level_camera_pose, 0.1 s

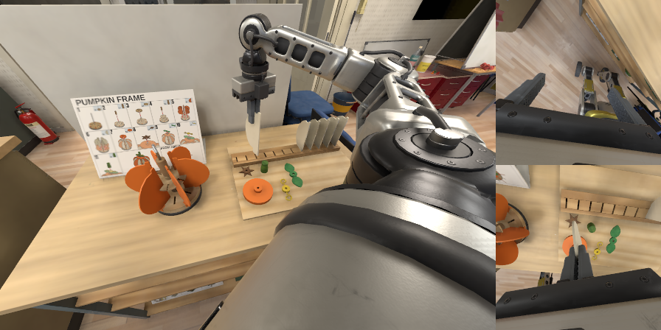R 16 260 463, 0 100 0, 84 0 54, 3. L -345 208 -105, 0 100 0, 67 0 74, 110. Base. Head -48 45. Camera 511, 0 71 71, 100 0 0
R504565366500600500584500554003 L414552224500600500567500574110 B500500500 E500500

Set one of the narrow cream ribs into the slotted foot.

R491561356500600500560500580000
